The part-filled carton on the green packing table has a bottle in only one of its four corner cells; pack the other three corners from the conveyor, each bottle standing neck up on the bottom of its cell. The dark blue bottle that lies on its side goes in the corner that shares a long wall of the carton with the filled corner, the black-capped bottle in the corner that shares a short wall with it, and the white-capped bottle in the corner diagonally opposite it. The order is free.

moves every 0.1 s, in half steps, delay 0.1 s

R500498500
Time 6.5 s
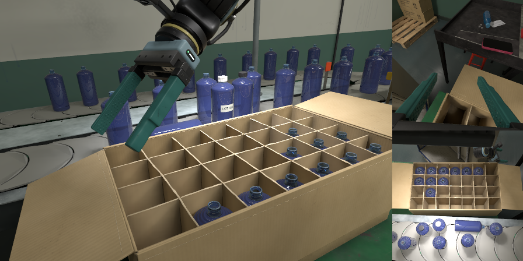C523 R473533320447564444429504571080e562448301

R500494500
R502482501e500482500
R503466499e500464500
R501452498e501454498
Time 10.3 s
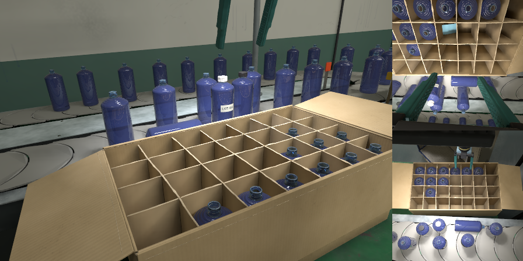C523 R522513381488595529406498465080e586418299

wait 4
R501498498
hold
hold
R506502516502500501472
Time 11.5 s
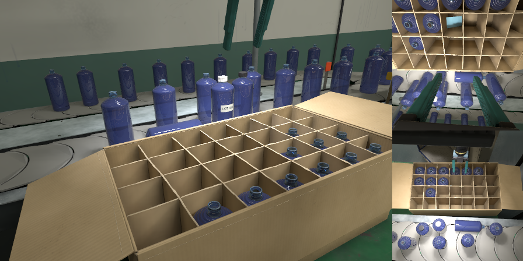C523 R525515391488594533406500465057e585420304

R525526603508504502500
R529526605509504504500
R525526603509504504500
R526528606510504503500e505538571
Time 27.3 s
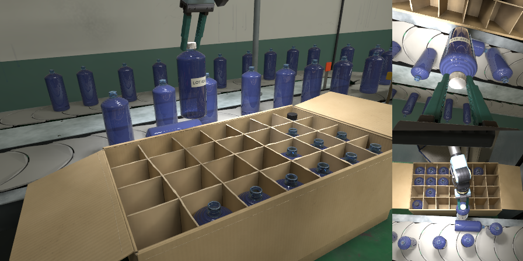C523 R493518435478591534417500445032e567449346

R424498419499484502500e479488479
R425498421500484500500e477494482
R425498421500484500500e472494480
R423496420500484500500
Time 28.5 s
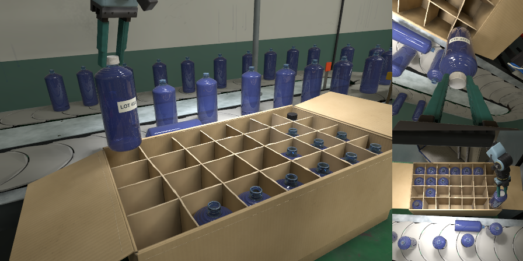C523 R451520392468591526436500423032e550446333

hold
R502498501
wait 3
R502498501
hold
hold
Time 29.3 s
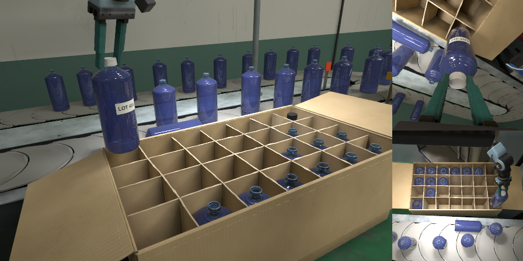C523 R451521392468591526437500422032e550447333

hold
R503508499
R503520499
R502526501
R500526500
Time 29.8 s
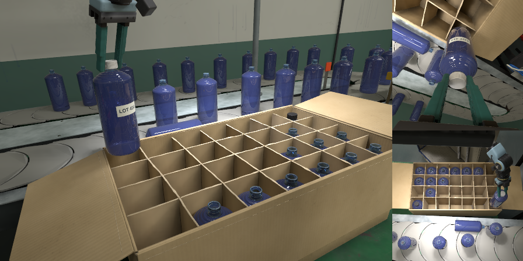C523 R451523392468591526437500422032e550447334

R501524498
R503520499
R503512499
hold
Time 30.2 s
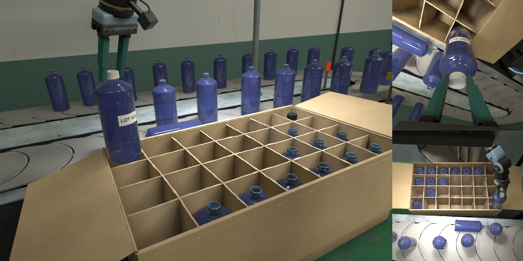C523 R451528392468591526437500422032e549448334

hold
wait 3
R501496498
hold
hold
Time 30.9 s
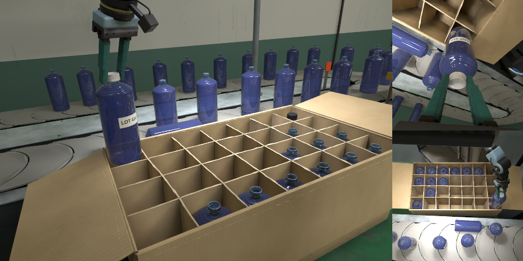C523 R451529392468591526437500422032e549448334

R500498500
hold
hold
R501514498
R501534498
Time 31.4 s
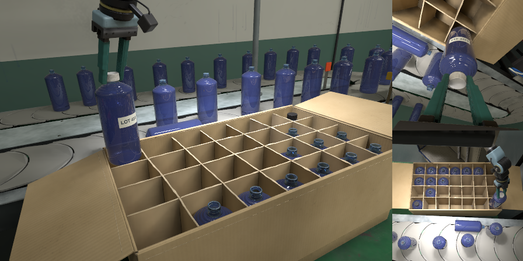C523 R451529392468591526437500422032e549448334

R500562500e493518514
R502578501e489524519
R502592501e484530519
R500592500
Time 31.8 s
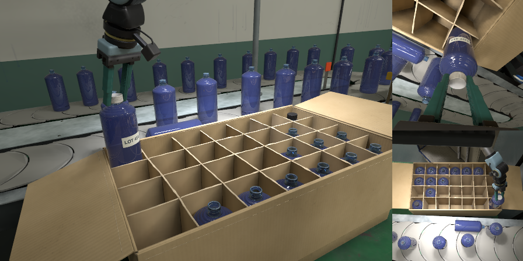C523 R451544392468591526437500422032e547452337

R500598500
R501594498
R501592498
R502586501
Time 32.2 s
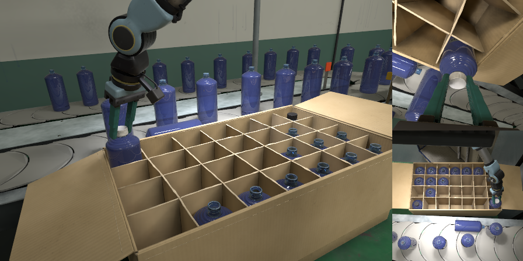C523 R451565392468591526437500422032e542460340

R501568498
R501548498
R502530501
R500524500500500500511
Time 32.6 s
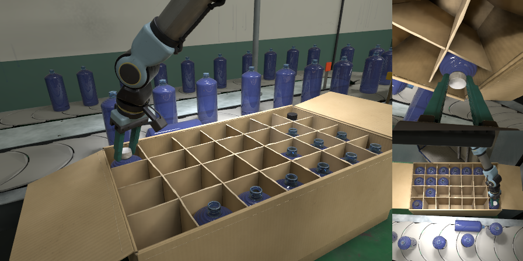C523 R451579392468591526437500422032e537467342

R501510498
R501502498
hold
hold
hold
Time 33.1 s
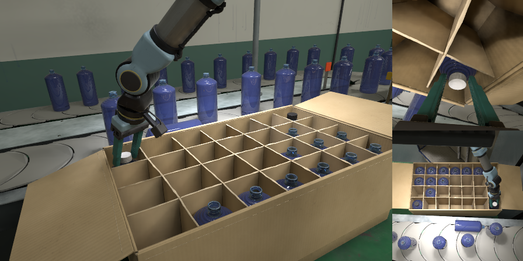C523 R451581392468591526437500422043e535469342

R503484499
R502464501
R503440504503496499500
R504426511503492499500
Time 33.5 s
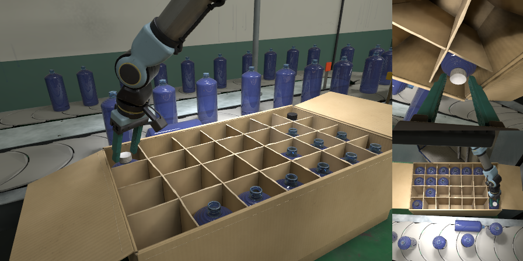C523 R451576392468591526437500422043e536467342

R508436524506482496500e537482516
R514458540512472494500e534498526
R516478545512468493500e528510529
R514490545512468493500e525518530
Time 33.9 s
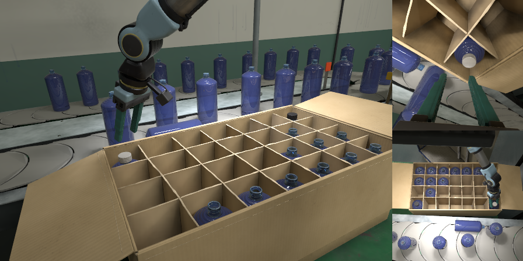C523 R453565398467590527450507413043e543463344

R513496546515468492500e523522531
R513496546514466494500e524522529
R513494546514466494500e522522528
R514494545514468494500
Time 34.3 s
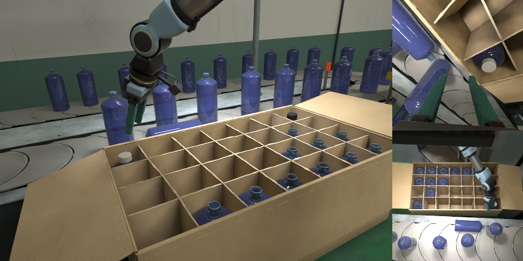C523 R455564408465590527474518405043e548467351

R514496545512468493500
R514496545512468493500
R514498545515468492500
R511500545515466492500
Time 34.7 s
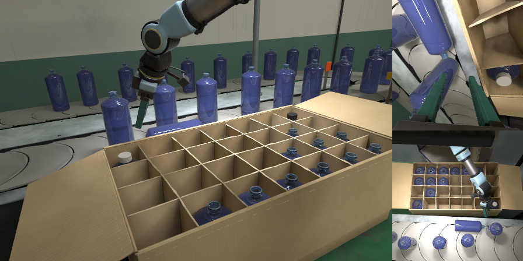C523 R458564418463589527498529404043e553473357

R506508547512466493500
R503516548514468494500
R495530547514470494500
R487540545512472494500
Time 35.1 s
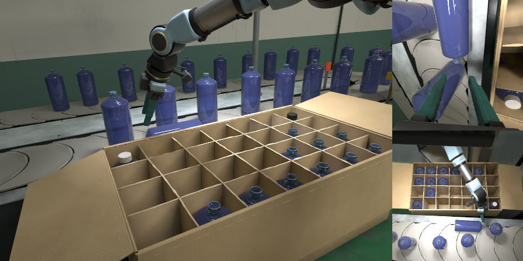C523 R459566428462588527523538410043e555482362

R484542532508480497500
R489532519505488498500
R492514507
hold
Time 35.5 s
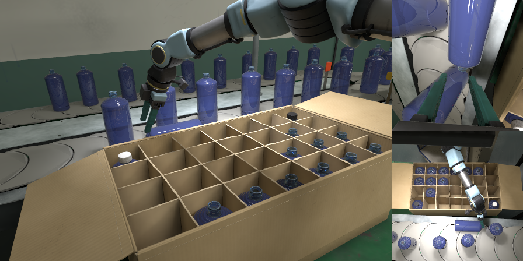C523 R456575435461588526536541416043e550495364

hold
R501498498
R501502498
R498514499
R494528499501502498500
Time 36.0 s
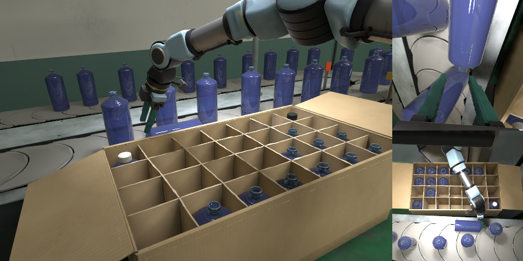C523 R456575435460588527536541416043e550496364

R491542500
R488548501
R489548504
R489536504503500499500
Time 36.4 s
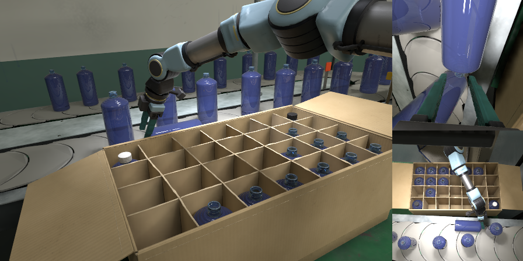C523 R454584435462588527536541416043e546503363

R490528506
R490522506
R494512504
hold
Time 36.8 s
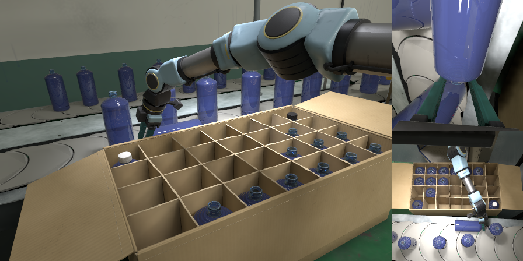C523 R451591436462588528536542417043e542511362

R501498498
R501498498500500500497
hold
R500498500500500500497
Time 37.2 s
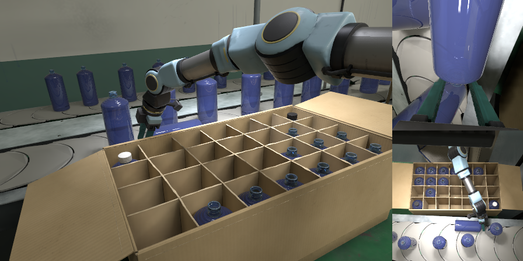C523 R451592437462588528536542417041e541512361

hold
R501498498500500500497
hold
R501498498500500500497
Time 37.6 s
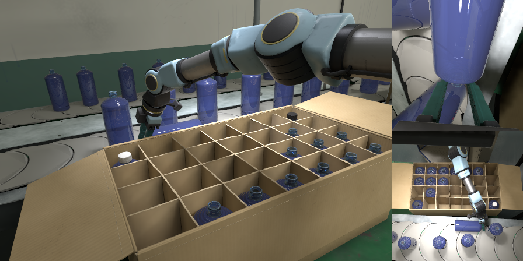C523 R451592437462588528536542416035e541512361

hold
R501498498500500500497
hold
R502496501500500500497
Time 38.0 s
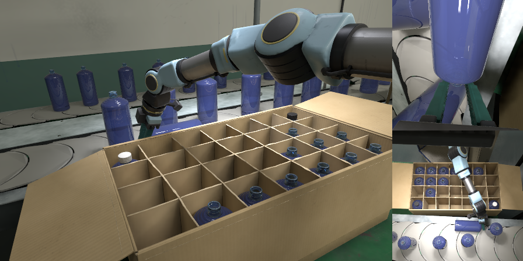C523 R451592436462588528536542416029e541512361

hold
R501498498500500500497
hold
hold
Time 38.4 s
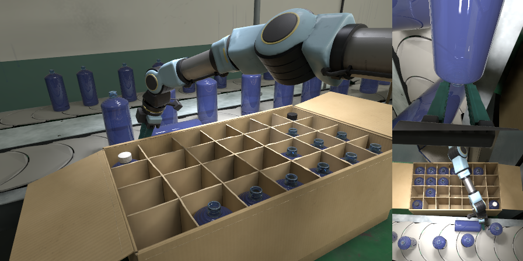C523 R451591437462588528536542416026e541512361

R500498500500500500496
R500498500500500500508
hold
hold
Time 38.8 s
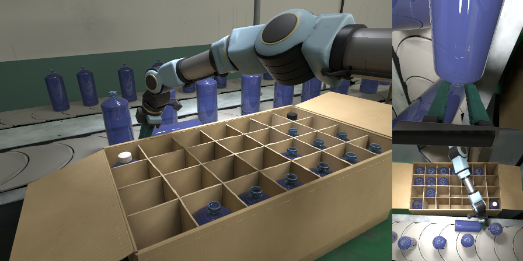C523 R451591437462588528536542416026e541512361

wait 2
R504486500499502502500
R510472503496506503500
R515456505496510503500
R520446505496510503500
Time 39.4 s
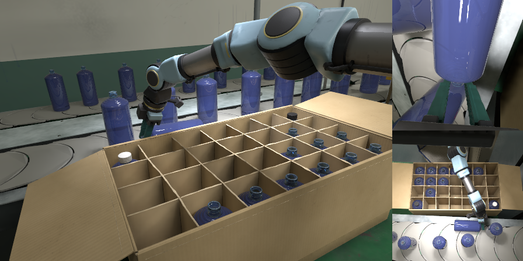C523 R452588437462588528533541415026e542510362

R524440510496512505500
R526442510494512504500e529466509
R529444509494512504500
R531444510494512504500
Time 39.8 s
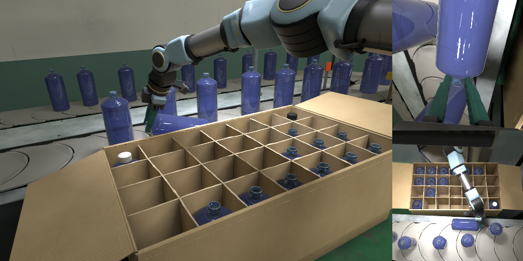C523 R457576439462588528524538411025e547501364

R534444512494512504500
R532450511494512504500
R529460509496510503500
R520472505497506501500
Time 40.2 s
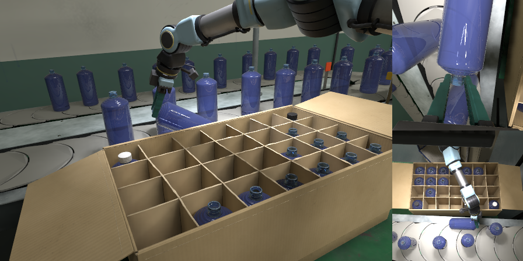C523 R464565442462588527515535408025e553493365

R512484503
R504492502500502500500
hold
R501498498
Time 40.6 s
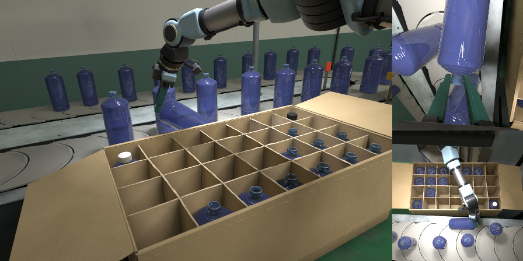C523 R466563443462588528512534407025e555490365

R503498499499500502492
R511490505498504508500
R519482511499508515500
R531470519498512523500
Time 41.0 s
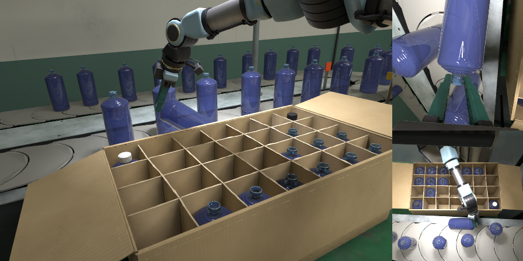C523 R467562444460587528509534407025e557490366

R536464522494514530500
R541462525495516533500
R538462523495516533500
R533464518495516533500
